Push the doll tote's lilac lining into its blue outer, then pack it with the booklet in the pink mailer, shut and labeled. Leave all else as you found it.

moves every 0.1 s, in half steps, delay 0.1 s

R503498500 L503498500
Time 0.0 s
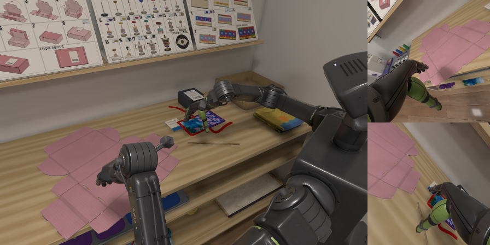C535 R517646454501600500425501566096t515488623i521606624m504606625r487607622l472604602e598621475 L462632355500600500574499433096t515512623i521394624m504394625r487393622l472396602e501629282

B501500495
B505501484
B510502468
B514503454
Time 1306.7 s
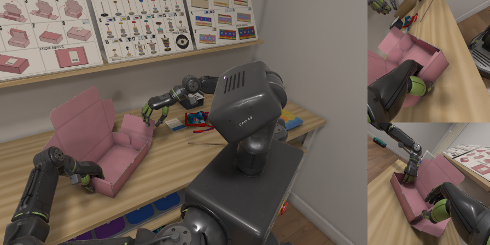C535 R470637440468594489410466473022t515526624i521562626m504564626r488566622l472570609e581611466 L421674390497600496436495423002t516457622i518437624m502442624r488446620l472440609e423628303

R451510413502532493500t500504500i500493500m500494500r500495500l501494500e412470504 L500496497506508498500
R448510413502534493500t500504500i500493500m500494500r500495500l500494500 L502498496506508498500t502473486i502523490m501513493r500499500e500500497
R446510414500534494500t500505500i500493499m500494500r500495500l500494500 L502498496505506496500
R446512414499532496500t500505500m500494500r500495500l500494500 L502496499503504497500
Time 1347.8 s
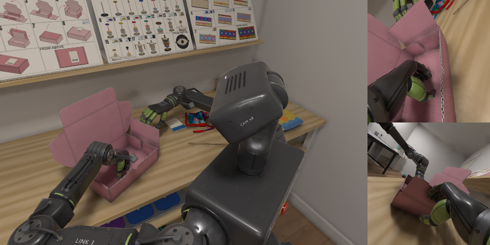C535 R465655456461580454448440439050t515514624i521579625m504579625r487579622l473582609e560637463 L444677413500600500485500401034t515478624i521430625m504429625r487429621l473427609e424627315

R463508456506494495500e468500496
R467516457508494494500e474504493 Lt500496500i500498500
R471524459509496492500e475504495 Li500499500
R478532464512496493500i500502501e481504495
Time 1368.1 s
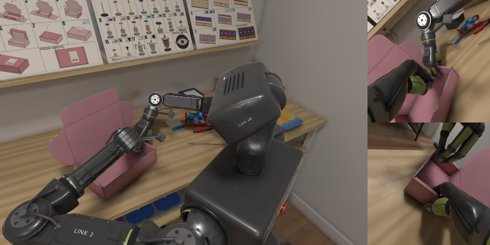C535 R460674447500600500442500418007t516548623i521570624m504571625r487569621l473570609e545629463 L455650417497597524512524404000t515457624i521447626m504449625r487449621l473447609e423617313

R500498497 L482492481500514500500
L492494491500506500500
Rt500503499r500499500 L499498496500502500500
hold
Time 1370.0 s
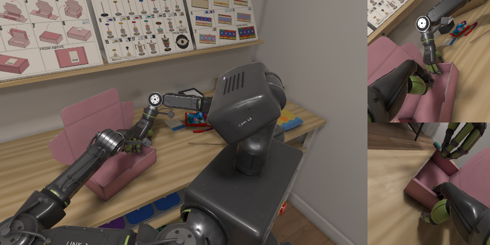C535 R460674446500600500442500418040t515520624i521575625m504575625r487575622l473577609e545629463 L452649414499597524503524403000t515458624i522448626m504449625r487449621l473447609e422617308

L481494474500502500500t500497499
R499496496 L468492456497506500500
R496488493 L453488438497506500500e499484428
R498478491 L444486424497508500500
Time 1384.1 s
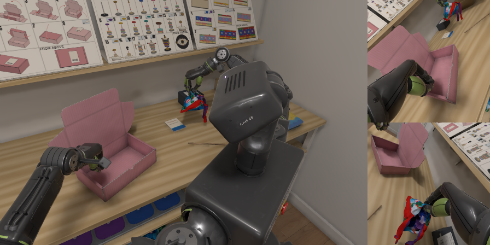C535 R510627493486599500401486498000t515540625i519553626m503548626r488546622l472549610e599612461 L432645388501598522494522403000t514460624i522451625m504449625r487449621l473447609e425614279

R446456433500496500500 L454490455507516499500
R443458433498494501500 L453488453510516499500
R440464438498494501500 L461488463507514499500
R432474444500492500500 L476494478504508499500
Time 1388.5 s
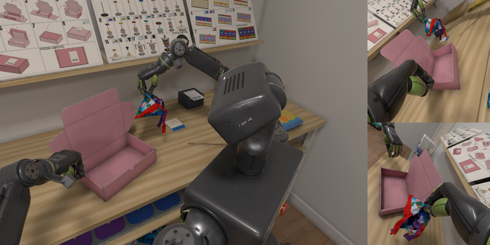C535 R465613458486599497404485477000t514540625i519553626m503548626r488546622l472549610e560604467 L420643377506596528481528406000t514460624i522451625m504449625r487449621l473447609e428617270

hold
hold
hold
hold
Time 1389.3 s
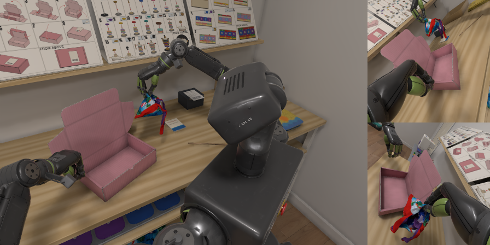C535 R465613458486599497404485477000t514540625i519553626m503548626r488546622l472549610e560604467 L420643377506596528481528406000t514460624i522451625m504449625r487449621l473447609e428617270

hold
hold
hold
hold
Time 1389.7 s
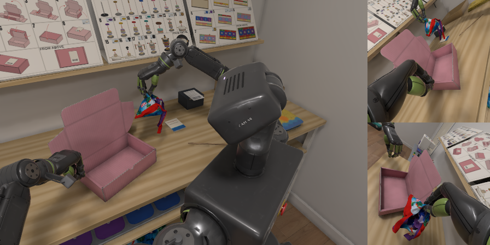C535 R465613458486599497404485477000t514540625i519553626m503548626r488546622l472549610e560604467 L420643377506596528481528406000t514460624i522451625m504449625r487449621l473447609e428617270

hold
hold
hold
hold
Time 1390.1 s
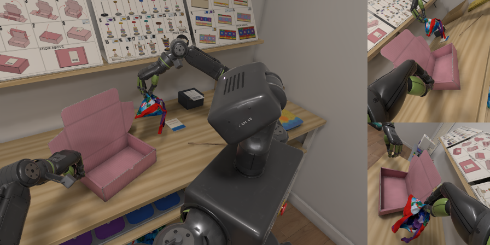C535 R465613458486599497404485477000t514540625i519553626m503548626r488546622l472549610e560604467 L420643377506596528481528406000t514460624i522451625m504449625r487449621l473447609e428617270

hold
hold
hold
hold
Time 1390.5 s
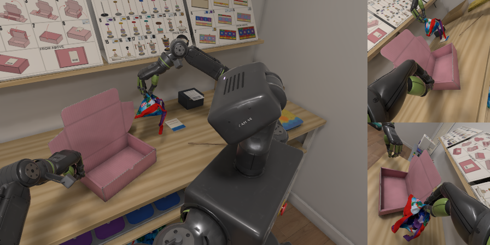C535 R465613458486599497404485477000t514540625i519553626m503548626r488546622l472549610e560604467 L420643377506596528481528406000t514460624i522451625m504449625r487449621l473447609e428617270

hold
hold
hold
hold
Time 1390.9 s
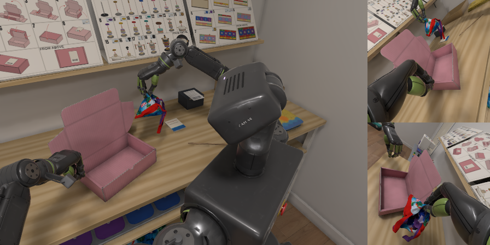C535 R465613458486599497404485477000t514540625i519553626m503548626r488546622l472549610e560604467 L420643377506596528481528406000t514460624i522451625m504449625r487449621l473447609e428617270

hold
hold
hold
hold
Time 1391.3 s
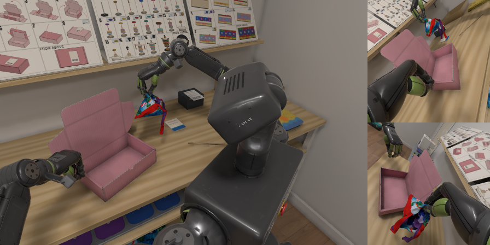C535 R465613458486599497404485477000t514540625i519553626m503548626r488546622l472549610e560604467 L420643377506596528481528406000t514460624i522451625m504449625r487449621l473447609e428617270

hold
hold
hold
hold
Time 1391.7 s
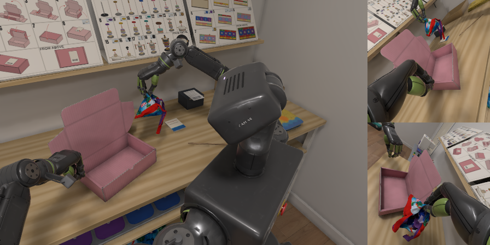C535 R465613458486599497404485477000t514540625i519553626m503548626r488546622l472549610e560604467 L420643377506596528481528406000t514460624i522451625m504449625r487449621l473447609e428617270

hold
hold
hold
hold
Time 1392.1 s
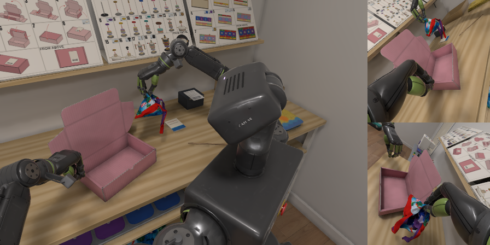C535 R465613458486599497404485477000t514540625i519553626m503548626r488546622l472549610e560604467 L420643377506596528481528406000t514460624i522451625m504449625r487449621l473447609e428617270

R495494491500498500500 L491498486500502500500
R489490481500492500500 L481498471500504500500
R480484464500486500500 L466498453500506500500
R473480452500482500500 L458498441500506500500
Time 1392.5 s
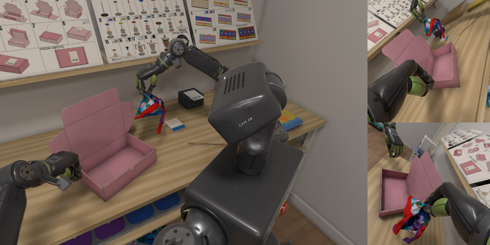C535 R463612456486599496404485475000t514540625i519553626m503548626r488546622l472549610e558604467 L418643375506596528479528406000t514460624i522451625m504449625r487449621l473447609e429617269

R466480445500478500500 L463498447500506500500
R465484440500476500500 L475498464e507496486
R464490439500474500500 L487498482e502492496
R463496437500474500500
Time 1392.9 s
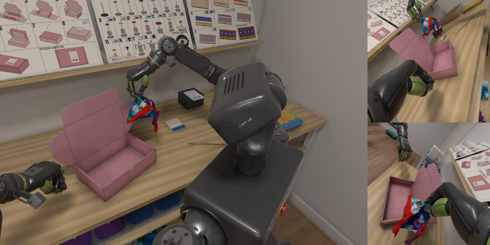C535 R455608442487599494411486457000t514540625i519553626m503548626r488546622l472549610e544601463 L410643363507596528476529407000t514460624i522451625m504449625r487449621l473447609e431617263

R462500436500472500500
R460502434500470500500
R460502434500472500500
R462502436500472503500e439494468
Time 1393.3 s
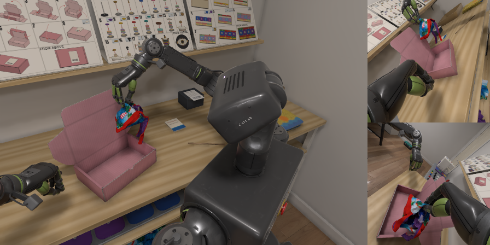C535 R446609428489599491422486439000t514540625i519553626m503548626r488546622l472549610e531601458 L410643363507596527476528407000t514460624i522451625m504449625r487449621l473447609e432617263

R464508439500474503500e447496468
R466514445500480500500
R469522450500484500500 Lt501496499
R471528456498486501500
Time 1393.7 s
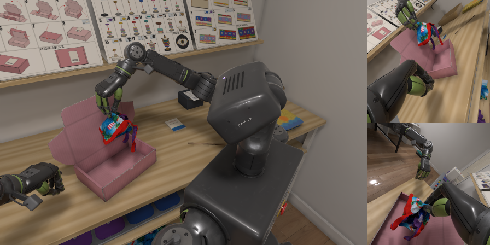C535 R438611416491599489433486427000t514540625i519553626m503548626r488546622l472549610e522601452 L410643363507596527476528407000t514460624i522451625m504449625r487449621l473447609e431617263

R472530461498488501500 Li500499500
R473530462501490502500
R477534467501490502500
R484536474500492500500
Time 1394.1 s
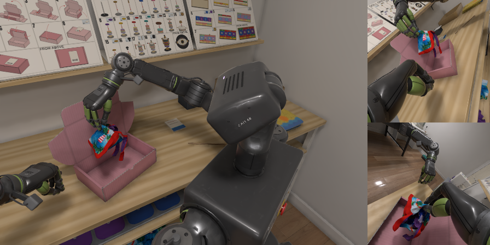C535 R431618407492599489440486421000t514540625i519553626m503548626r488546622l472549610e514604446 L410643363507596527476528407000t514460624i522451625m504449625r487449621l473447609e431617263

R491538484 Lt501497499
R496540493
R500540497e504522505
R502540499e504522505
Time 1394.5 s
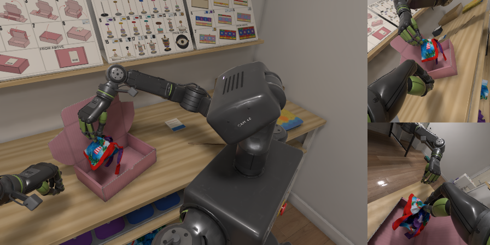C535 R428628402492599488443486419000t514540625i519553626m503548626r488546622l472549610e512610445 L410643363507596527476528407000t514460624i522451625m504449625r487449621l473447609e431617263

R504540502e506522508
R507542505
R509540508498500501500
R512540511
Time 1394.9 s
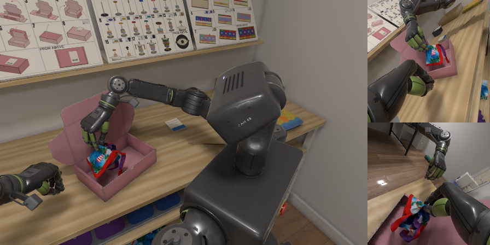C535 R429637403492599488443486419000t514540625i519553626m503548626r488546622l472549610e514615447 L410643363507596527476528407000t514460624i522451625m504449625r487449621l473447609e431617263

R510538512
R509538511
R511540509
R510540512498500501500
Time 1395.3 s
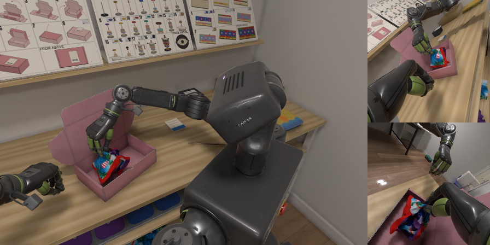C535 R430645405492599488443485419000t514540625i519553626m503548626r488546622l472549610e516620448 L410643363507596527476528407000t514460624i522451625m504449625r487449621l473447609e431617263

R510538512
R511534509
R508524506
R505516503e505502503
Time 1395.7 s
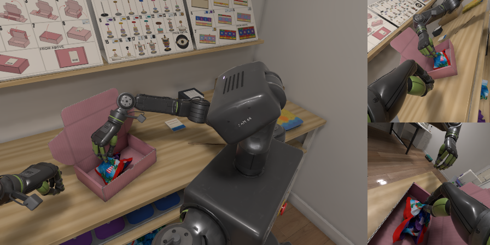C535 R432655407491599487443484419000t514540625i519553626m503548626r488546622l472549610e520626450 L410643363507596527476528407000t514460624i522451625m504449625r487449621l473447609e431617263

hold
L503498500
hold
R501498502 Li500498500
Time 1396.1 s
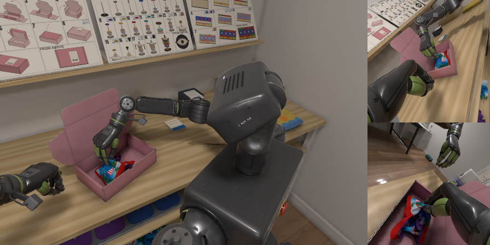C535 R433657408491599487443484419000t514540625i519553626m503548626r488546622l472549610e520626450 L410643363507596527476528407000t514460624i522451625m504449625r487449621l473447609e431617263

hold
Lt500497499
hold
hold
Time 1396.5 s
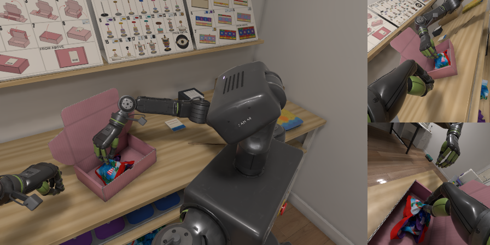C535 R432657408491599487443484419000t514540625i519553626m503548626r488546622l472549610e520626450 L410643363507596527476528407000t514460624i521451625m504449625r487449621l473447609e431617263

L504496502
hold
hold
hold
hold
hold
hold
Lt501497499
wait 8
R505500503498500501500
